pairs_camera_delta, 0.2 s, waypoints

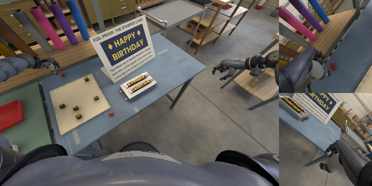R 456 -101 613, -3 49 87, -62 -70 37, 21, tips 15 22 125, 15 72 126, 7 43 74, -10 40 66, -21 39 59. L -566 -155 738, -1 48 88, 17 87 -47, 21, tips 15 -21 125, 15 -72 126, 6 -43 74, -10 -40 66, -21 -39 60. Base. Camera 601, 0 -52 -85

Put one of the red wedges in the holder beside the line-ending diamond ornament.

R: position x=+0 y=+0 z=+0 grip=+1 thumb thumb_x=+0 thumb_y=+0 thumb_z=+0 index index_x=+0 index_y=+0 index_z=+0 middle middle_x=+0 middle_y=+0 middle_z=+0 ring ring_x=+0 ring_y=+0 ring_z=+0 little little_x=+0 little_y=+0 little_z=+0 | L: position x=+0 y=+0 z=+0 rotation rx=-0.1 ry=-0.1 rz=+0.0 grip=+1 thumb thumb_x=+0 thumb_y=+0 thumb_z=+0 index index_x=+0 index_y=+0 index_z=-1 middle middle_x=+0 middle_y=+0 middle_z=+0 ring ring_x=+0 ring_y=+0 ring_z=+0 little little_x=+0 little_y=+0 little_z=+0
